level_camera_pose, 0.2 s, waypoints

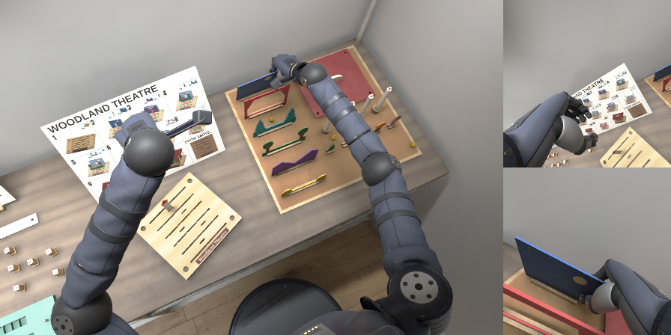R 71 1013 666, -22 97 7, -37 -15 91, 0, tips 14 38 124, 23 50 125, 6 51 124, -11 42 56, -22 42 51. L -200 696 297, 0 100 0, 56 0 -83, 30, tips 15 -24 124, 21 -69 126, 4 -69 125, -12 -70 122, -27 -72 109. Base. Camera 1083, 0 94 33, 100 0 0
R518753416478597507463485591000t500500500i500500500m500500500r500500500l500500500 L450674324500600500556500417030t500500500i500500500m500500500r500500500l500500500 B500500500

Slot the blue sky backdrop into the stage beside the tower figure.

R518756417478597506462486591000t501502499 L450674325500600500556500417029
